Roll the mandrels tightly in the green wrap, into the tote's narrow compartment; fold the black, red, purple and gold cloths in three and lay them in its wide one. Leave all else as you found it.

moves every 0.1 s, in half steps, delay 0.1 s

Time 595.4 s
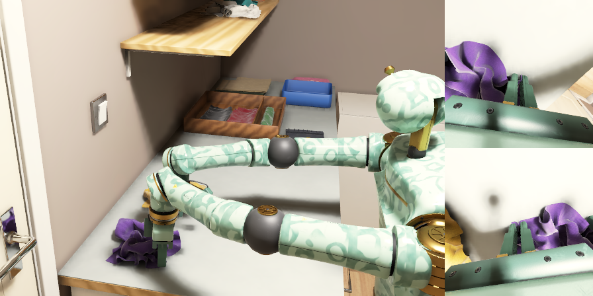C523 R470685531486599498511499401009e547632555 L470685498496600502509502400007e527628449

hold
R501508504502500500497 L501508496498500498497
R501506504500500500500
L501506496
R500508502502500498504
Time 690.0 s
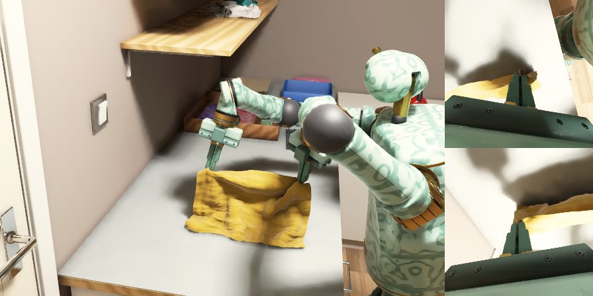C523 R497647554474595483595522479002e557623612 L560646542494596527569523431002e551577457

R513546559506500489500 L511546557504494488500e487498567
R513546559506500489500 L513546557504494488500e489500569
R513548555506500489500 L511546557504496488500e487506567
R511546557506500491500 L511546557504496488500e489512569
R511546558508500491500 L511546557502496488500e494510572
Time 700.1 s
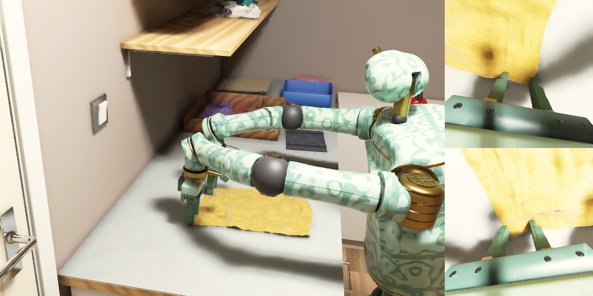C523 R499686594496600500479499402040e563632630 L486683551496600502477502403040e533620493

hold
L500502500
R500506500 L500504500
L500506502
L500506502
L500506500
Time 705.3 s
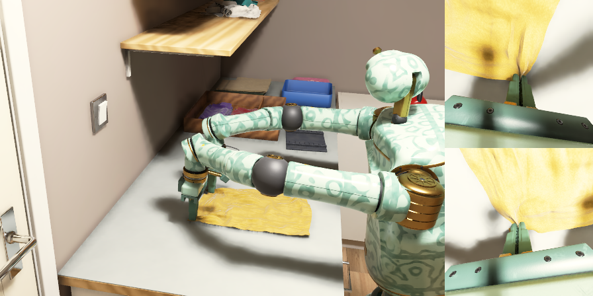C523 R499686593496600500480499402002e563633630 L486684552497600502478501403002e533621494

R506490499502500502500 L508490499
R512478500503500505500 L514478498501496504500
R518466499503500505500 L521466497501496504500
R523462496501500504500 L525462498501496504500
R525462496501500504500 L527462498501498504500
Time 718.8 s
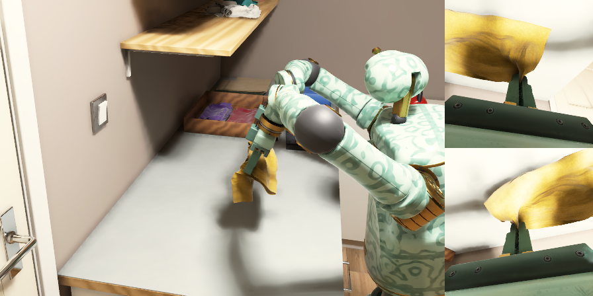C523 R530639575463593507481500402003e574596639 L523638536464593507480500402004e549579460

hold
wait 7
B500498500
B500494500
B500490500
B500485500
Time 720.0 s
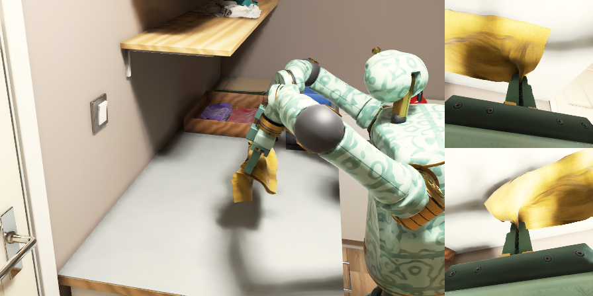C523 R531639577463593507481500402003e574596640 L523638538464593508480500402004e549579461

B499480500
B499475501
B500470501
B500466500
B499462500
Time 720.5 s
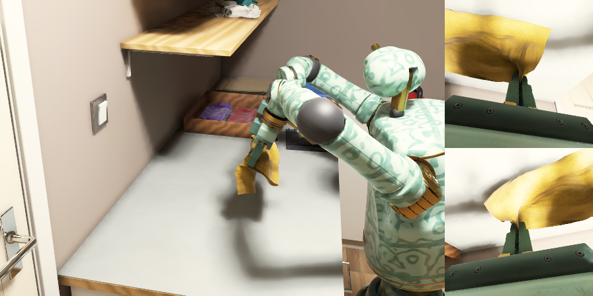C523 R533639589463593507481500402003e577596651 L526638550463593507480500402004e552579472

B499458501
B499454501
B499451501
B499448501
B499444501
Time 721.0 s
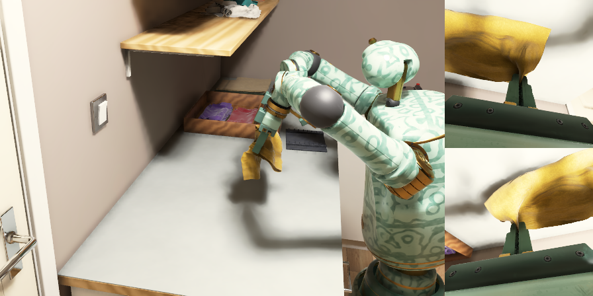C523 R538639612463593507481500402003e582596673 L531638574464593507480500402004e557579495

B499441500
B499439500
B499436501
B499435501
B499433501
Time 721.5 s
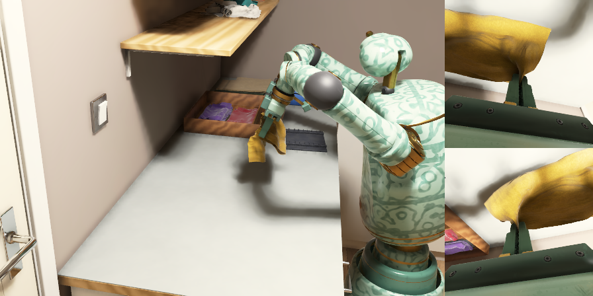C523 R545639644463593507481500402003e588596704 L538638605463593507480500402004e564579526

B499432501
B499432501
B499431501
B499431501
B499430501
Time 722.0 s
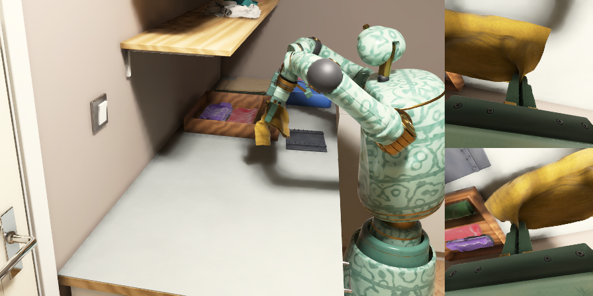C523 R553639679463593507482500402003e595596740 L545638640463593507481500402004e572579561

B499431501
B499432501
B499433501
B499435501
B499437501
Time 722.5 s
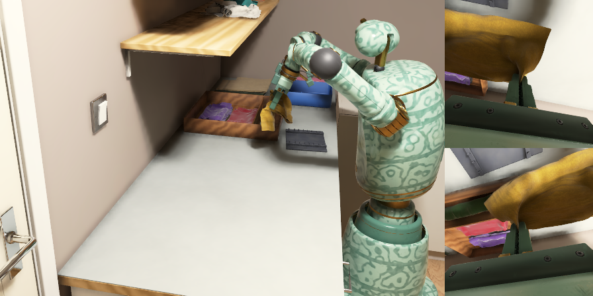C523 R560639715463593506482500402003e602596776 L552638676463593507481500402004e579579597

B498439501
B499442501
B499445500
B499447501
B499451501
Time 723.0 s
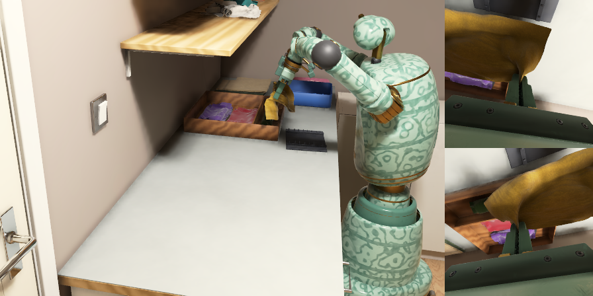C523 R566639745463593506482500402003e608596807 L559638707463593507481500402004e586579628

B499454501
B499458500
B499462500
B500466500
B500471501
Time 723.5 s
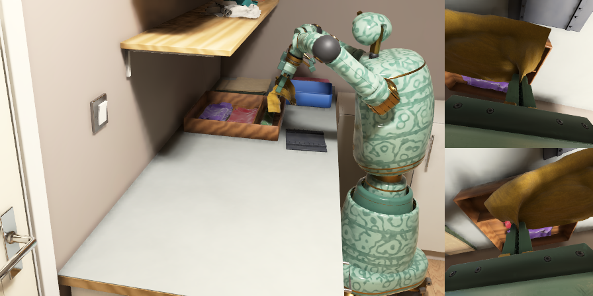C523 R571639768463593506483500402003e613596830 L563638729463593507482500402004e591579651

B500475501
B499480500
B499485500
B500490500
B500494500
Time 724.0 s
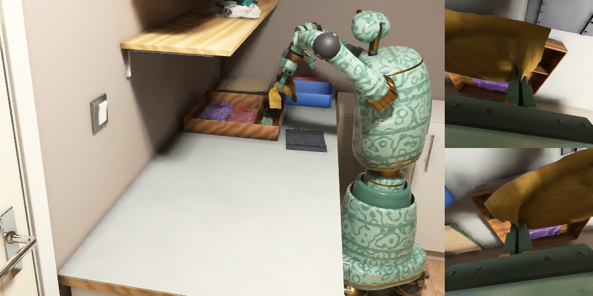C523 R573639779463593506483499402003e615596842 L566638740463593507482500402004e594579663

hold
hold
hold
hold
hold
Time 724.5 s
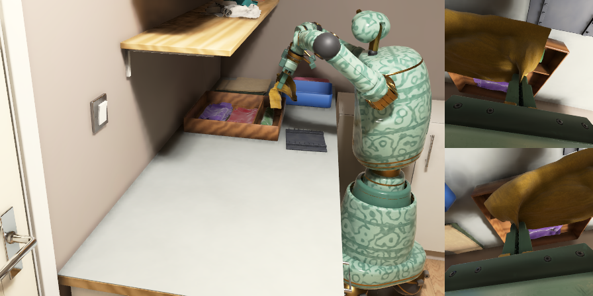C523 R573639779463593506483500402003e616596844 L566638740463593507482500402004e594579665

hold
hold
R502498500500500500500 L502498500
hold
L502500500
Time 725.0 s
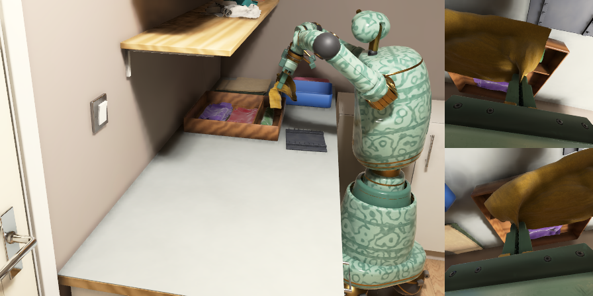C523 R573639779463593506483499401003e615596844 L566638740463593507482500402004e594579665

hold
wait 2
R484504499502502502500 L484504499502500502500
R467510501501502506500 L466510498501502506500
R451516500503502509500 L452516498501502508500
R445520501503502509500 L445520501501500508500
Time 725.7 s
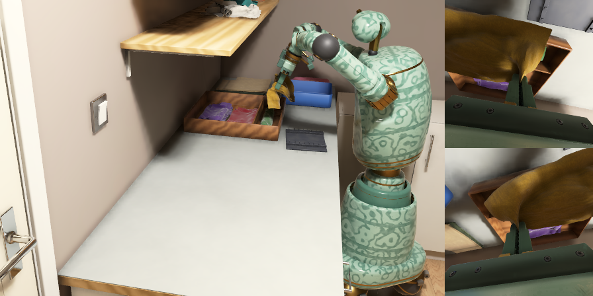C523 R570640779461592506482499402003e614598843 L562639741462592507481500402004e593581665

R443524503503502507500 L443524503501500508500
R444528505501502506500 L442528505501502506500
R448532508 L444534505
R452536510 L450538506
R454540511 L454540509
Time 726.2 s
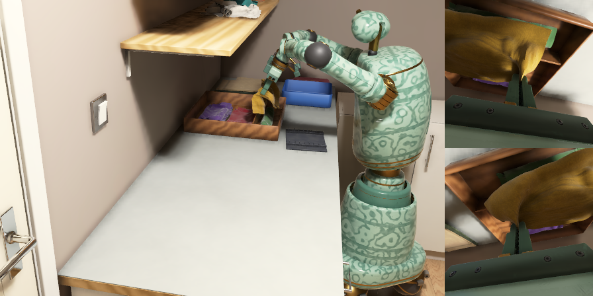C523 R555647780457590508481500402003e609606840 L548646742458590509480500402003e587588666

R456542509e485546491 L456542507
R458540509 L456540507
R458536509500500498500 L458536507
R460532510 L461532506498500500500
R462530508500500498500 L461530506498500498500
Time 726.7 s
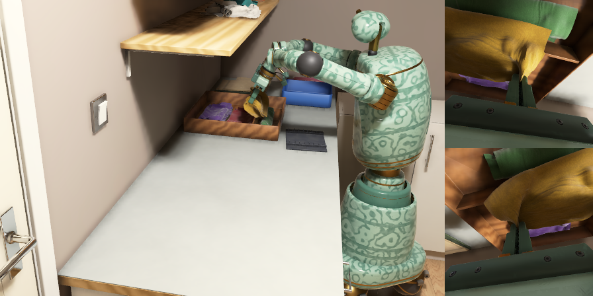C523 R543658782458590508481500402003e606616837 L536657744458590509481500402004e582597671

R464530508500500498500 L463530506
R464528508501500496500 L465530504500500498500
R466528509 L465528504498500498500
R468530507500500498500 L465528504498500498500
R468530509500500498500 L467530505498500498500
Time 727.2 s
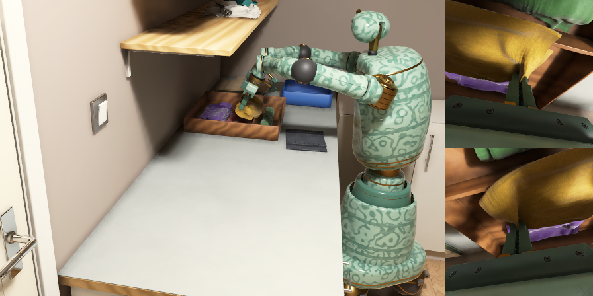C523 R533666784461592507481500402003e603622833 L526665746460591508481500402004e579605676

R468530507501500496500 L469530503498500498500
R473528506 L473528504500500498500
R481528505500502498500 L479526503500500498500
R487526504 L486526500498500498500
R491524505500500498500 L490526500
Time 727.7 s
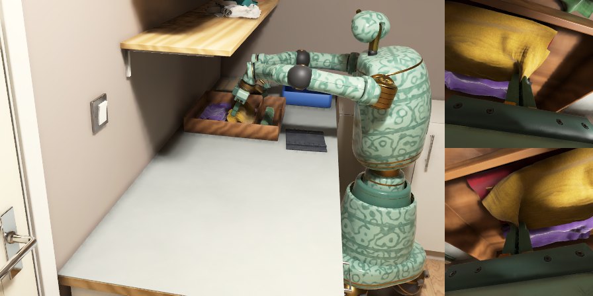C523 R526674786463593507481500402003e601627828 L518673748463593508481501402004e577612682

R495522503 L494522499
R498518502500500498500 L496518497498500498500
R498510502 L498510498
R500502502 L500502498500500500500
L500500498
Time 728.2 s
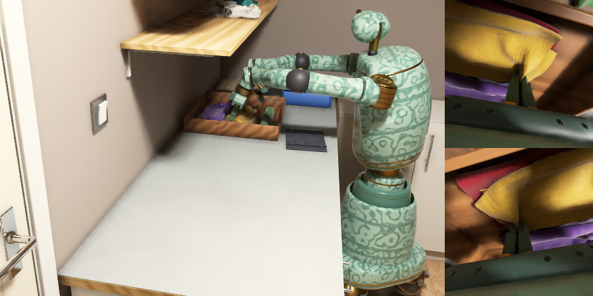C523 R524679786465593507481500402003e601630826 L517678748465593507481500402004e576616684

hold
R502500502
R502506502 L502506498498500500500
R504510501500502500500 L505510497
R504508501 L505510497
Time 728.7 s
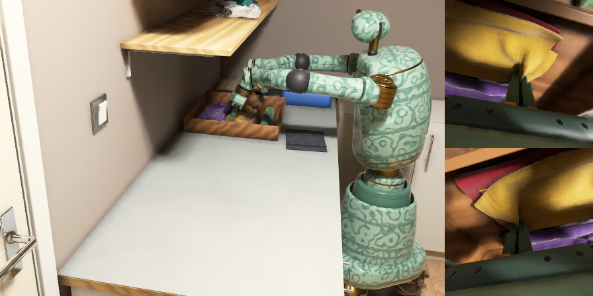C523 R524680786465593507481500402003e601631826 L517678748465593507481500402004e576616684

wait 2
L500500498
hold
R502502502
L500502498
R502502502
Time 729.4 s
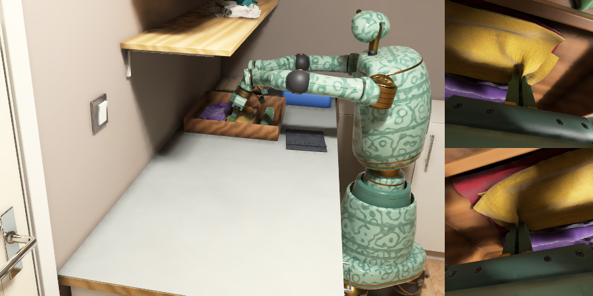C523 R524681786465593507480499402003e601631826 L517680748465593507481500402004e576616684

R502502502 L500504498
R502504500
R502502500502500500510 L502502498498500500510
R502500502
R502498502500500500508 L500500498500500500515
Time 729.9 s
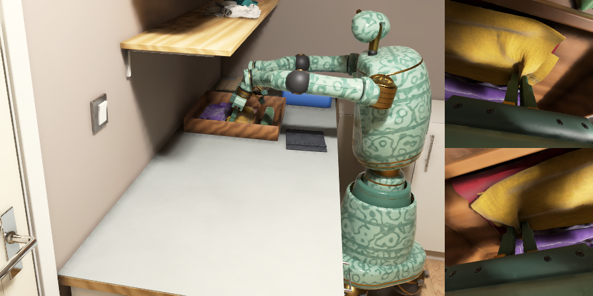C523 R525682786465593507480500402013e601632826 L517680748465593506481500402014e576617684

hold
R502498500500500500507 L501498496500500500508
R502500502 L503500496
R504500503500500500508 L502500498500500500507
R504502503 L500502498
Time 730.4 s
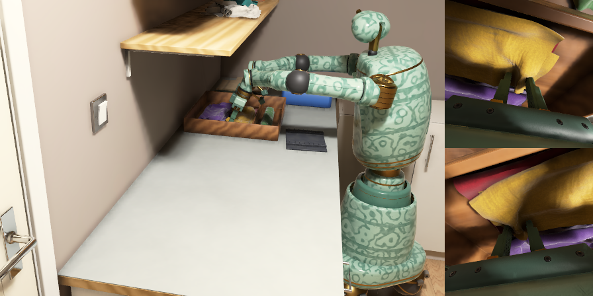C523 R525682787465593507480500402036e601632827 L517680747465593506481500402036e576617684

R502502502
R502502502 L502502498
R502502500
hold
L500500500
hold
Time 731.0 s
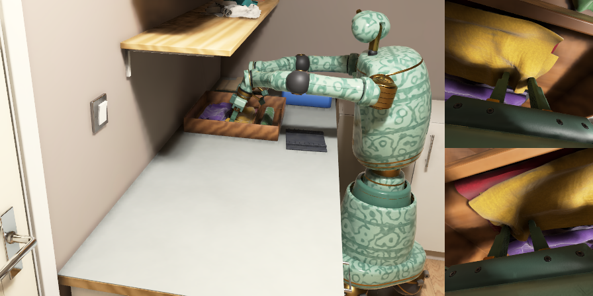C523 R525682787465593507480500402036e601632827 L517681747465593507481500402036e576617683

hold
R500498502 L500498498
R501496504500500498500 L499496494500500502500
R502496511 L498496488
R505498519 L497498479
R506498527 L496498473
R507498534 L495498467
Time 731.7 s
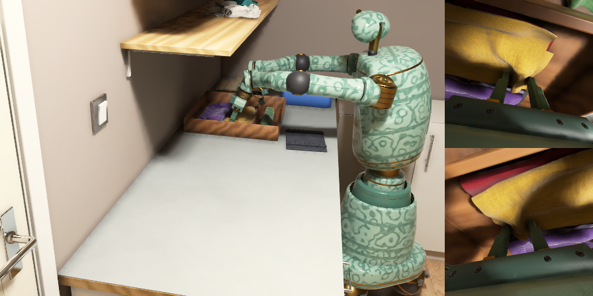C523 R525682789465594507480500402036e602632829 L516680744464593506481500402036e576617681

R508498538 L494500463
R508500536 L494500465
R508500528 L496500473
R505498519500500500503 L499498480500500500504
R509488506 L508490489500500498500
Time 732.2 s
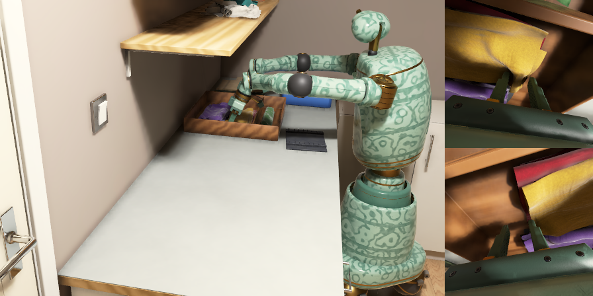C523 R527682797465594507480500402036e605632836 L515680737464593507481500402036e577617674

R514476498500500498504 L515476494499500496503
R522462491499500494500 L525460498499500496500
R529450486499500492503 L531450497499500494503
R533442483499500492500 L537444498499500492500
R533442483499500494504 L537442498499500492504
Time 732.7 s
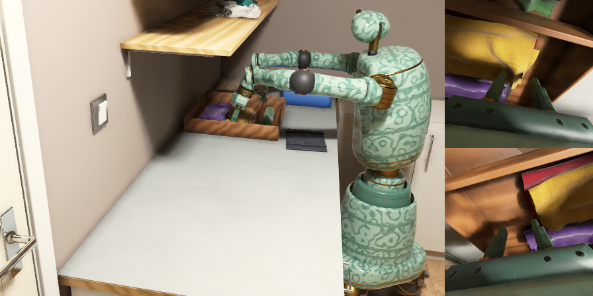C523 R531675797469595506481500402046e605628838 L519673734467594506481500402046e578612671

R529450486497500493500 L531450499497500493500
R524460490499500494500 L522460500497500493500
R513478494 L514478500
hold
hold
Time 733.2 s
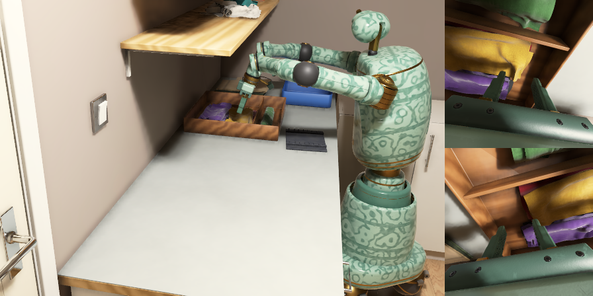C523 R538663794473596506481500402050e606620838 L526662734473596505480500402050e580605669

hold
R490510486500500500494 L491508515500500500494
R476522472 L483518530
R466534462500500500494 L475530539502500500494
R462538459 L473534540
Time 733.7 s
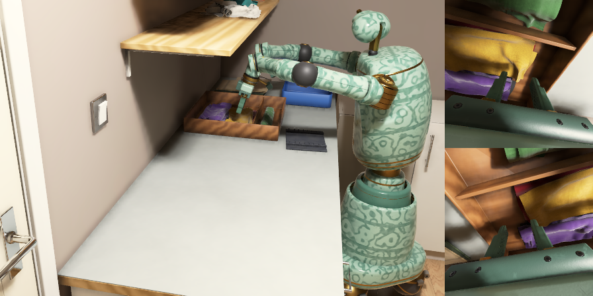C523 R535666791474596506480500402044e604622835 L524664737473596505481499402044e579607673

R466538462500500502494 L474536536502500500494
R469540469 L475536530500500502500
R473540477500500502494 L478538521500500502494e496522536
R478540484 L482542513
R485532491500498502494 L487538506500500502494
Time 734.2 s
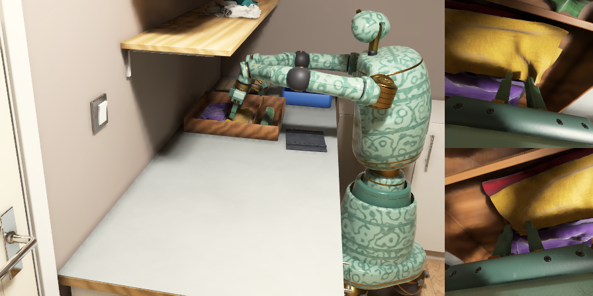C523 R526676783474596506480500402026e599628821 L517674745473596505481500402026e576614685

R491526494 L491530503
R496514497 L496516499500500500494
R500506498 L499504492
R500502500 L501500484502500500497
L497500479
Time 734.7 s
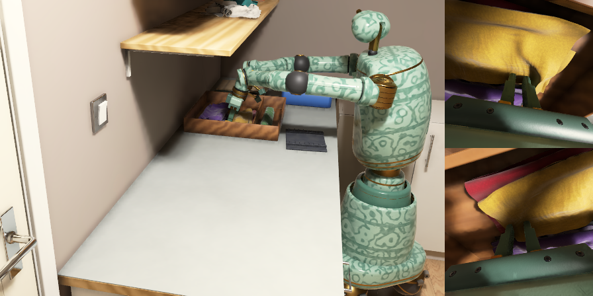C523 R524682781473596505481500402020e599631818 L515681746473596505481500402014e576618687

L496500473
L495502469
L494500465
L494502463
L494502463
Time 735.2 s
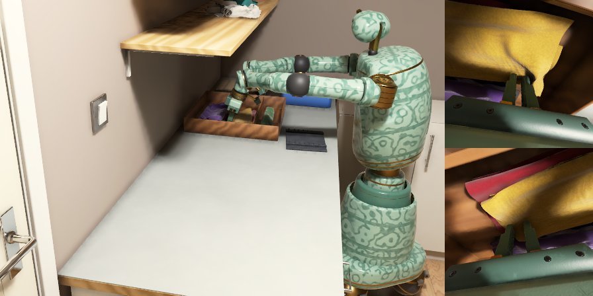C523 R523682781473596505481500402020e599631818 L514681739473596506481501402011e576618681

L495502467
L495500471498500500500
L497500479
L498500489
hold
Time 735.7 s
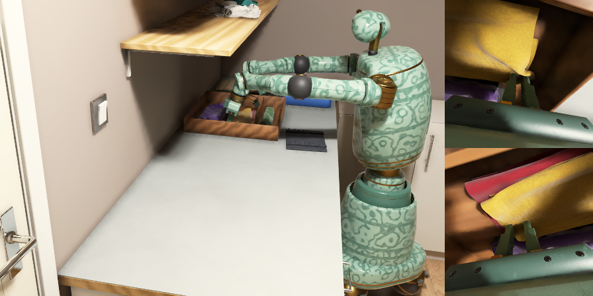C523 R523682781473596505481500402020e599631818 L512681731473596506481500402011e576619675

hold
hold
hold
R502500500500502500500 L499500492
R502502500 L498500486
R500502500 L498500486
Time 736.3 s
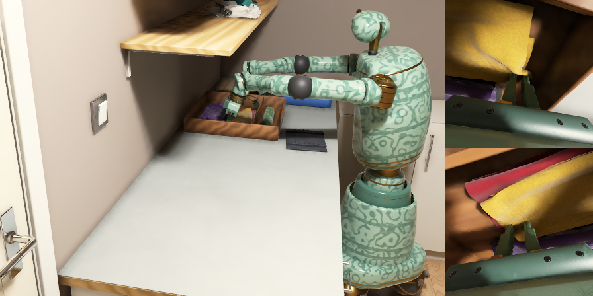C523 R524682781473596505481500402020e599631818 L512681729473596506481500402011e576619674

R500500500 L500496488
R504488501 L503486492
R506474499 L506472499
R510456500 L510456502
R516446501500500500513 L516446503500500500517e505462495
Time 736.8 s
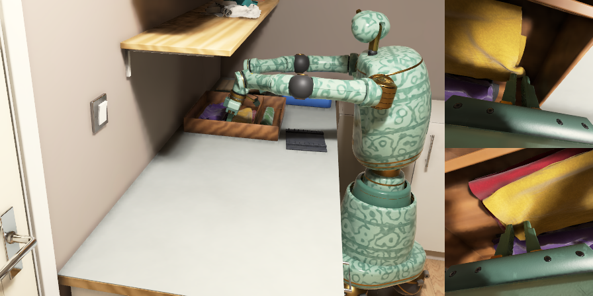C523 R524679781473596505480500402020e599630818 L512678727473596506481500402011e577618671

R523442506498500498500 L526444504500500498500
R532444513499500496522 L536444506499500496516
R545444522499500494500 L545444507499500494500
R552444527499500492513 L551446508499500492516
R548452528499500492500 L548454506499500492500
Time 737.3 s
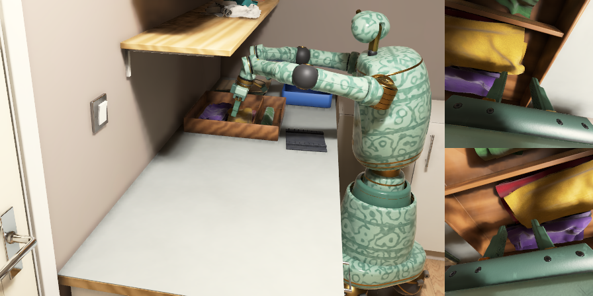C523 R533664785476597505480500402059e601622826 L521663729476597505480500402057e579608669

R541464523499500494500 L540466504499500494500
R524482514499500496500 L524482504499500496500
R509494506
hold
hold
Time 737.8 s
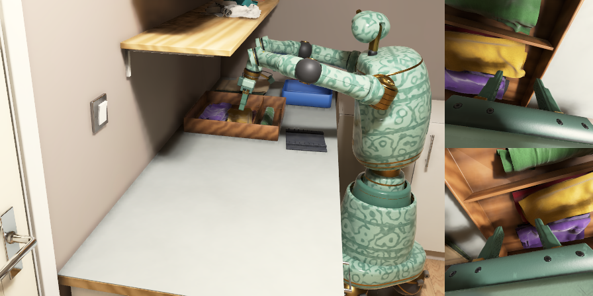C523 R539658789479598504480500402060e604617833 L528657730479598504480500402059e581602667

hold
hold
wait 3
R520492501500500500508 L521492497500500500509
R538484502500500498517 L539484494500500498517
R556476503 L556476491500498498500
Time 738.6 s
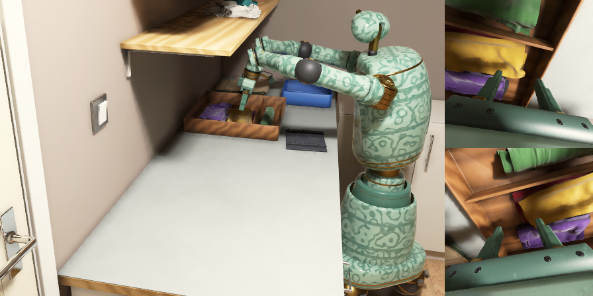C523 R541658789480598504481500402068e604617834 L529657729479598504480500402069e581602666

R566474503500500498508 L567474489500498498508
R574470504 L575472488
R581468503498498498508 L581468487499500496509
R585468504499498496500 L583468487
R585468504499500496509 L581468487499498496508
